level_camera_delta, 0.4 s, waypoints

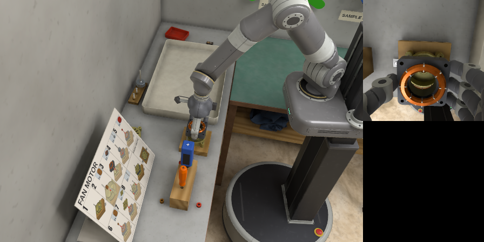R 101 1140 1009, -3 100 1, 21 0 98, 76, tips 0 -51 176, 30 48 178, 0 48 178, -30 48 178. Camera 1255, 2 74 67, 100 -3 0

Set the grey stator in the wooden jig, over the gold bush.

R501505501500500500485t500532494i500482498m500482498r500482498
